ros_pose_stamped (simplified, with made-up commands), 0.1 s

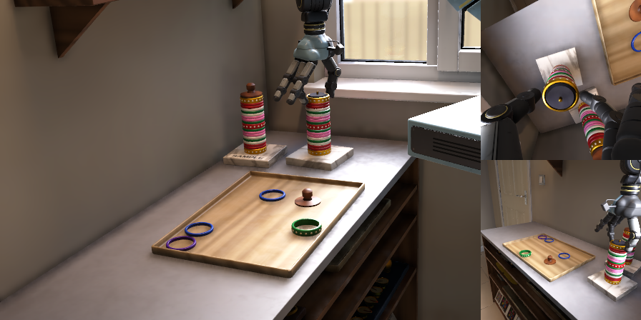R 701 1 203, 0 0 -100, 0 100 0, 74, tips 0 -50 176, 30 124 157, 0 47 178, -30 124 158. Camera -699 1263 671, 78 -54 -33, -59 -80 -8
pose: {position: {x: 0.7011, y: 0.0006, z: 0.2035}, orientation: {x: 0.000, y: -1.000, z: -0.001, w: 0.001}}
gripper: {position: 0.0739}
thumb: {thumb_x: 0.0000, thumb_y: -0.0498, thumb_z: 0.1758}
index: {index_x: 0.0303, index_y: 0.1243, index_z: 0.1573}
middle: {middle_x: 0.0000, middle_y: 0.0474, middle_z: 0.1779}
ring: {ring_x: -0.0303, ring_y: 0.1240, ring_z: 0.1577}

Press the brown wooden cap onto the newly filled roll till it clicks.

pose: {position: {x: 0.6910, y: 0.0012, z: 0.2043}, orientation: {x: 0.000, y: -1.000, z: -0.001, w: 0.001}}
gripper: {position: 0.0735}
thumb: {thumb_x: 0.0000, thumb_y: -0.0494, thumb_z: 0.1761}
index: {index_x: 0.0303, index_y: 0.1248, index_z: 0.1574}
middle: {middle_x: 0.0000, middle_y: 0.0471, middle_z: 0.1781}
ring: {ring_x: -0.0303, ring_y: 0.1245, ring_z: 0.1571}
